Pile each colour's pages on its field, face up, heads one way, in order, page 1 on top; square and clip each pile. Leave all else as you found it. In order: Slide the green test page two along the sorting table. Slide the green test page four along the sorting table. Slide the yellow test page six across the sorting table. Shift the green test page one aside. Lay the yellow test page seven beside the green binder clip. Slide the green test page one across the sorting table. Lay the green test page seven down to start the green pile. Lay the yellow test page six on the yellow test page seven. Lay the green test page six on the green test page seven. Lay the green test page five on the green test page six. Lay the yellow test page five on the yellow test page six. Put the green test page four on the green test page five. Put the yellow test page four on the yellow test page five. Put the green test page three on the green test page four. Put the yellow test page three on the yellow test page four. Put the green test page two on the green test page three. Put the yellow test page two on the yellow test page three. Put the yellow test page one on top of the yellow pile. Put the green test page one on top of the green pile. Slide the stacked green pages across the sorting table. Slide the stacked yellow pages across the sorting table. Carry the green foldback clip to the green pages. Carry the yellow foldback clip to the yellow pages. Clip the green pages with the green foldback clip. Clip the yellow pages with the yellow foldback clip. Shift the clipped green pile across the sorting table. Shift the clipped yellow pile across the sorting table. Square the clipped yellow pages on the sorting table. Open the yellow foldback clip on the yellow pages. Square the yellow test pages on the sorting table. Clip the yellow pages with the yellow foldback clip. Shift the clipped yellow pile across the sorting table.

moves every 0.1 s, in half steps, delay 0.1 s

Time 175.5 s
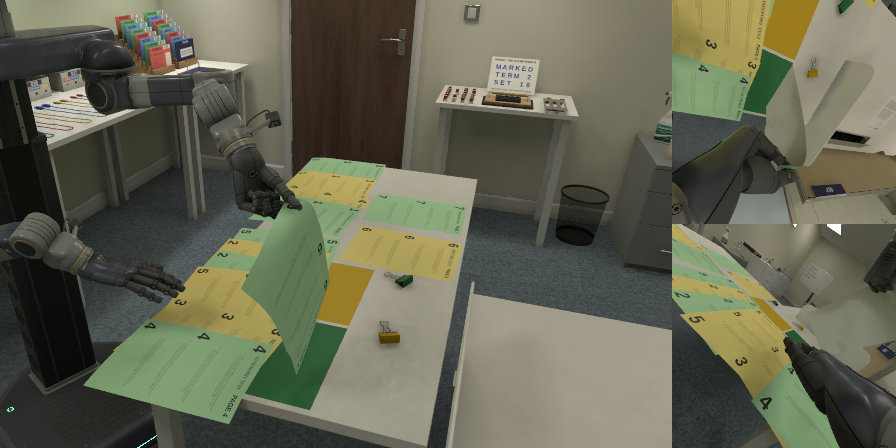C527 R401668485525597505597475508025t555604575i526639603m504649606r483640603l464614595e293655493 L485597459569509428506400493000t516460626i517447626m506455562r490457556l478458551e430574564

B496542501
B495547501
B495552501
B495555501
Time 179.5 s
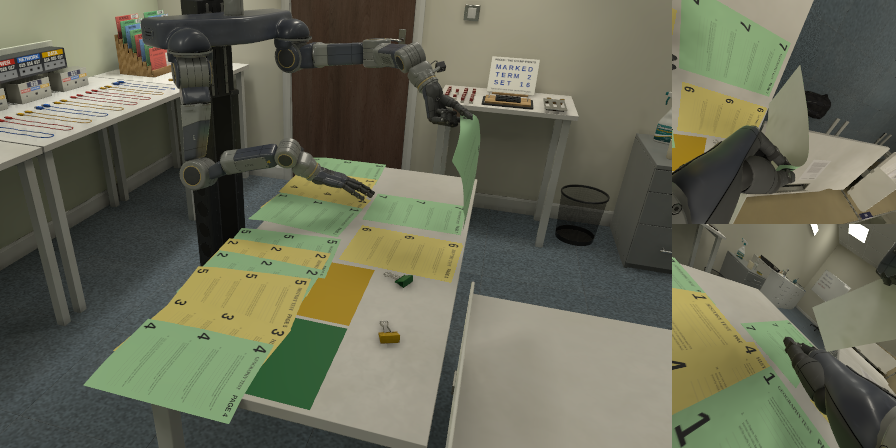C527 R507676631524597505596475510025t555604575i526639603m504649606r483640603l464614595e397655636 L588598605571509430506400494000t516460626i517447626m506455562r490457556l478458551e532574710

R519558513 L479520519
R512546507498500499500 L463538534500502500500
R505532504 L456548544
R499520502 L454554550502502501500
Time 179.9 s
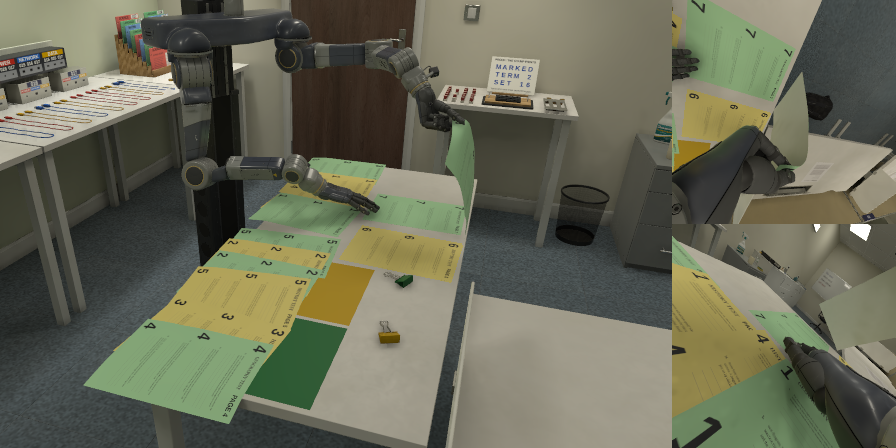C527 R511689633524597504596476510025t555604575i526638603m504649606r483640603l464614595e398655637 L583603610570509429506400494000t516460626i517447626m506455562r490457556l478458551e534575715

R497510501 L452558553503500503500e510518552
L453560558504500506500e507512549
L453558558507500505500e505518548
L452556560507500505500e503522547
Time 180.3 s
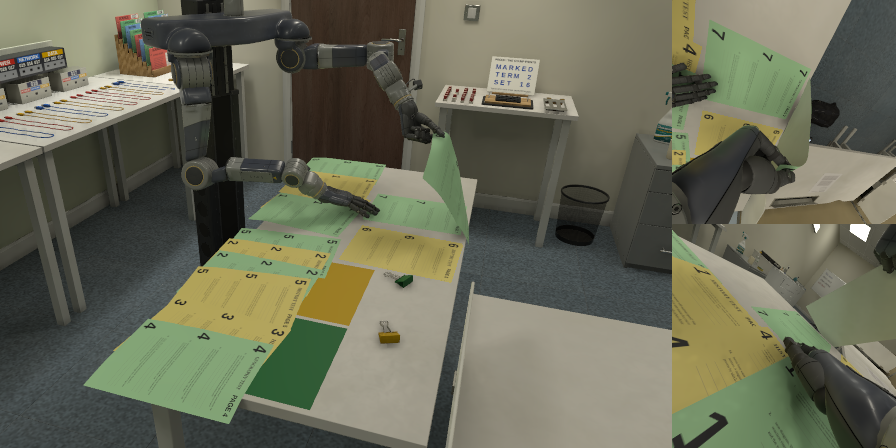C527 R511691633525597504596475510026t555604575i526639602m504650605r483640602l464614595e397656638 L573617622570513429509401491000t516460626i517447626m506455562r490457556l478458551e536579728

L452556560506500507500
L452558560506500507500
L453558558507500505500
L453560556507500505500
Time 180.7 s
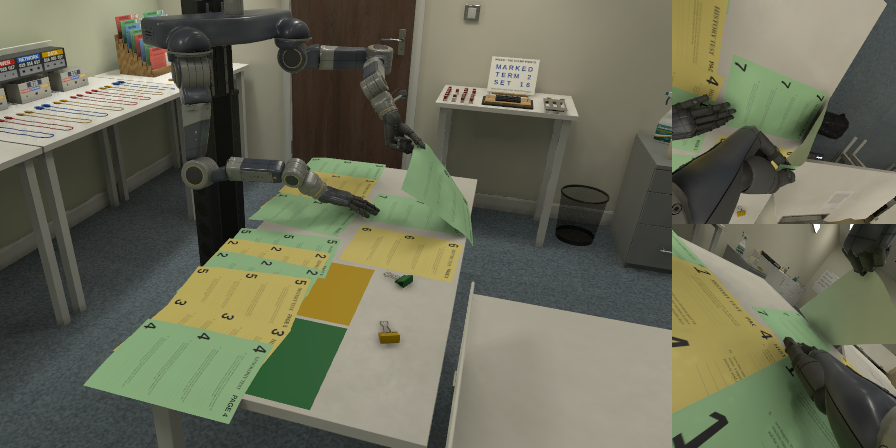C527 R511691633525597504596475510026t555604575i525639602m504650605r483640602l464614595e397655638 L562630635569519430514402487000t516460626i517447626m506455562r490457556l478458551e536584738

L455564552507500505500
L458570549507500505500
L462572547508500508500
L466570542508500508500
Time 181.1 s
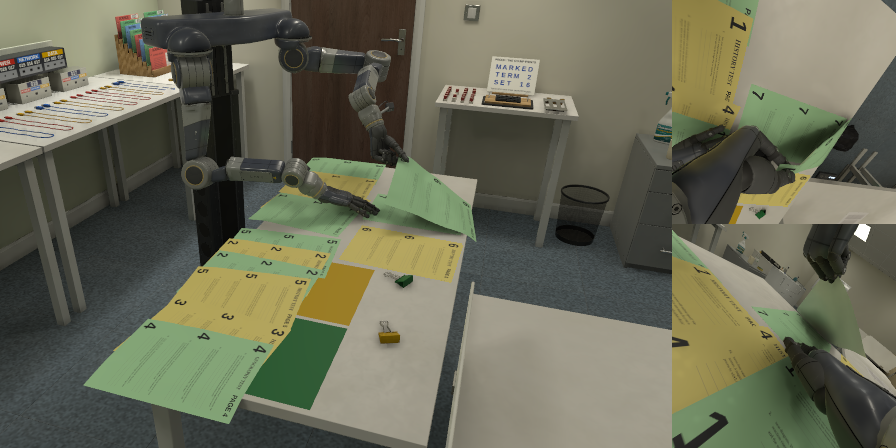C527 R511691633525597504596475510026t555604575i525639602m504650605r483640602l464614595e397655638 L553645647568525431518403482000t516460626i517447626m506455562r490457556l478458551e535591747

L469570535508500508500
L473568532509500509500
L476566529509500509500
L481562524508500508500
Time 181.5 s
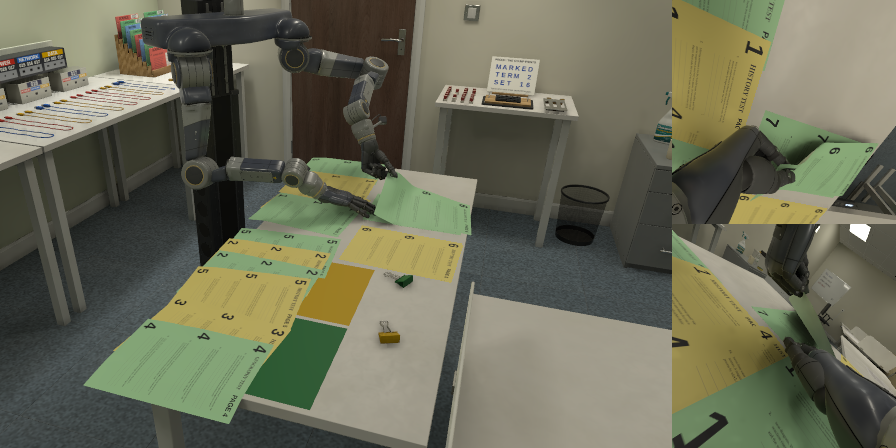C527 R511691633525597504596475510026t555604575i525639602m504650605r483640602l464614595e397655638 L547661655566534433523406476000t516460626i517447626m506455562r490457556l478458551e533598751

L484552517506500507500
L488542512
L491536509502500501500
L492532508
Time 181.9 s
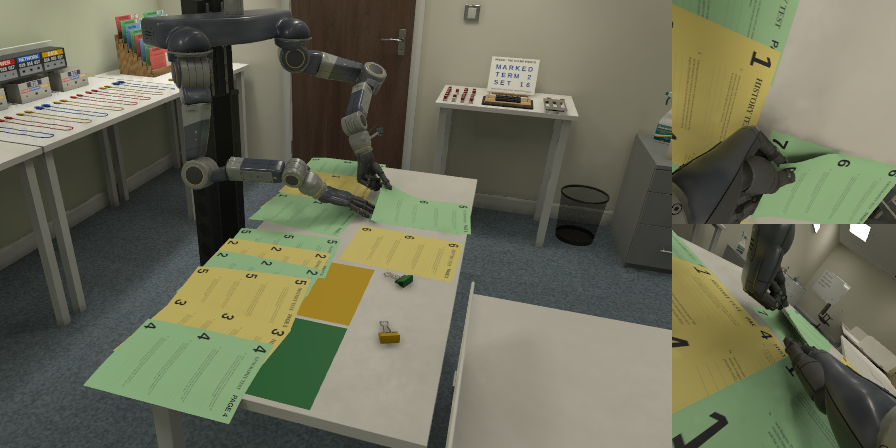C527 R511691633525597504596475510026t555604575i525639602m504650605r483640602l464614595e397655638 L544673658565538434527408473000t516460626i517447626m506455562r490457556l478458551e531604752

L495520507502500501500
hold
hold
hold
hold
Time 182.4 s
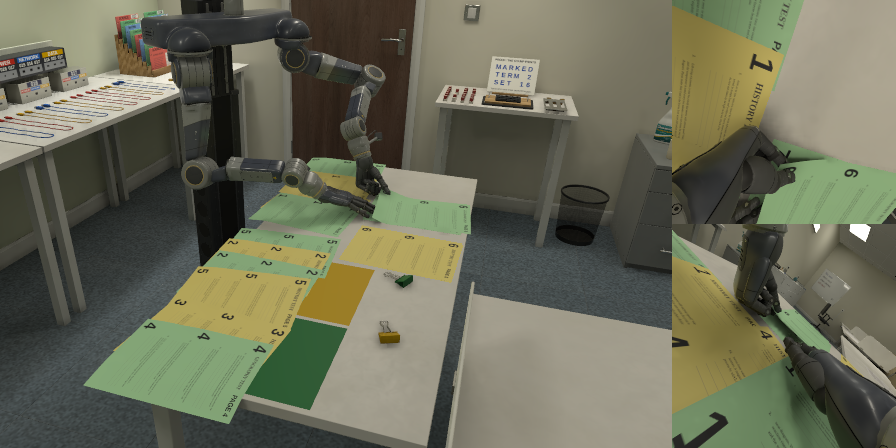C527 R511691633525597504596475510026t555604575i525639602m504650605r483640602l464614595e397655638 L543677659564539434527408472000t516460626i517447626m506455562r490457556l478458551e530606752

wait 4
R498502499
hold
hold
hold
L498498504500508500500
Rr500499501 L500498509500516500500
L500500511500518500500
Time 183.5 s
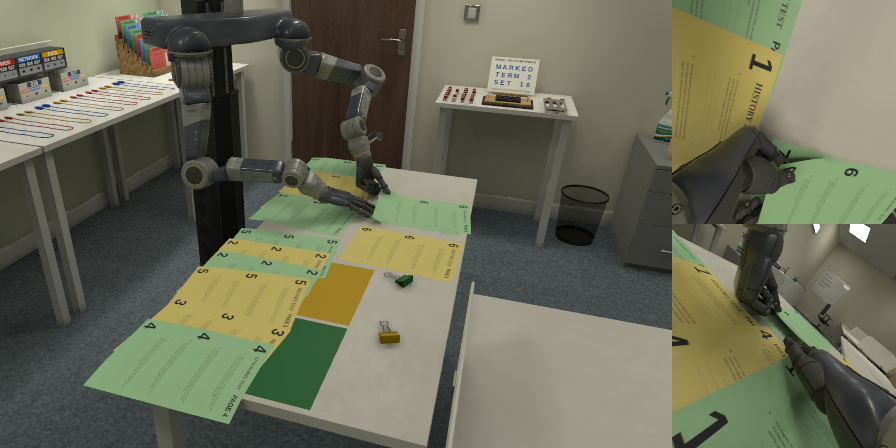C527 R511691633525597504596475510026t555604575i526639602m504650605r483641602l464614595e397655638 L543677659563539433527408471000t516460626i517447626m506455562r490457556l478458551e530605753

L500500509500518500500
L499498506
L499498502
hold
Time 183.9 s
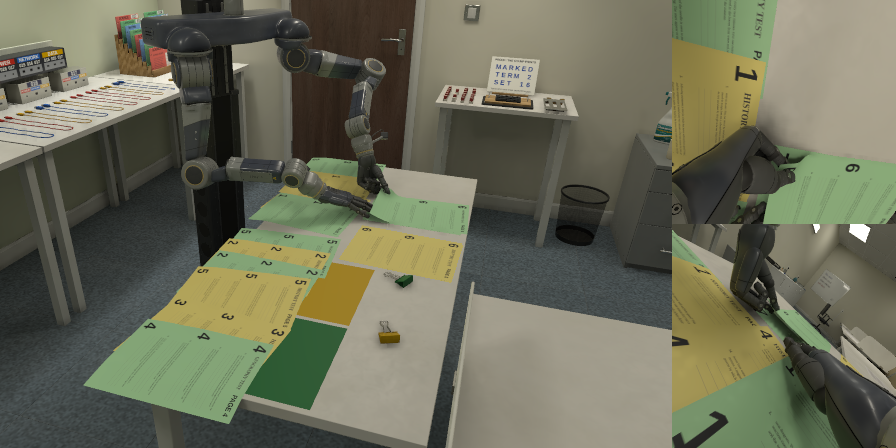C527 R511691633525597504596475510026t555604575i526639602m504650605r483641602l464614595e397655638 L543677661555539426523408469000t516460626i517447626m506455562r490457556l478458551e530601757

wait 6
L496498498
hold
hold
hold
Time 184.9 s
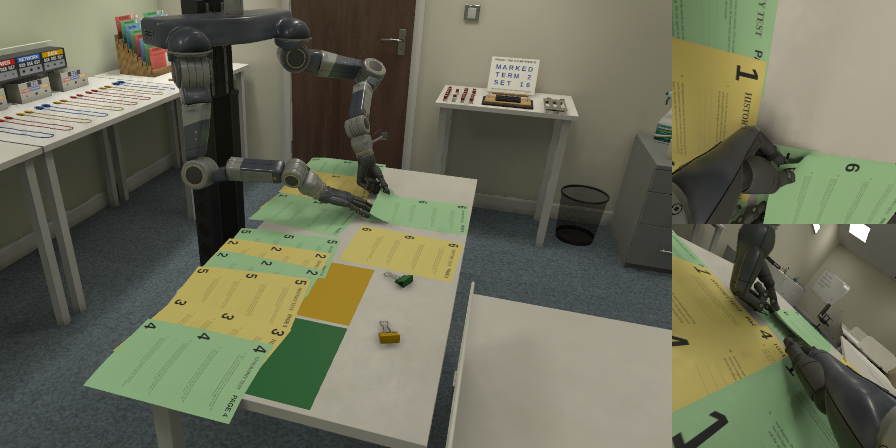C527 R511691633525597504596475510026t555604575i526639602m504650605r483641602l464614595e397655638 L543677661555539426523408469000t516460626i517447626m506455562r490457556l478458551e530601756

L496500505500504500500
L496500509500506500500
L497498507500504500500
hold
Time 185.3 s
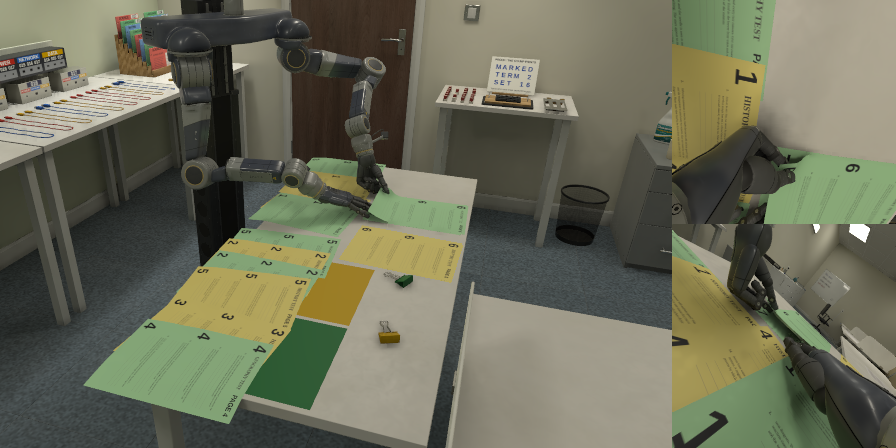C527 R511691633525597504596475510026t555604575i526639602m504650605r483641602l464614595e397655638 L543677662553539425523408468000t516460626i517447626m506455562r490457556l478458551e530600757

R498500499
hold
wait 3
L500500496500496500500
L501500492500492500500
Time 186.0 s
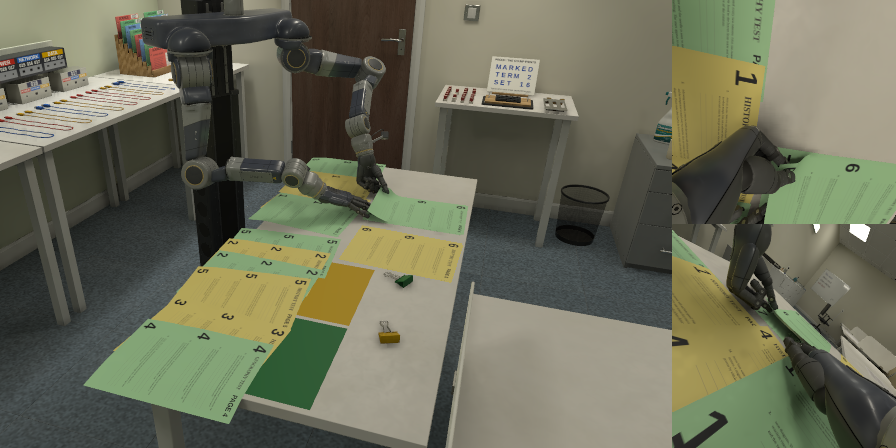C527 R511691633525597504596475510026t555604575i526639602m504650605r483641602l464614595e397655638 L543677662553539425523408468000t516460626i517447626m506455562r490457556l478458551e530600758

L497498497500494500500
L491498505
hold
hold
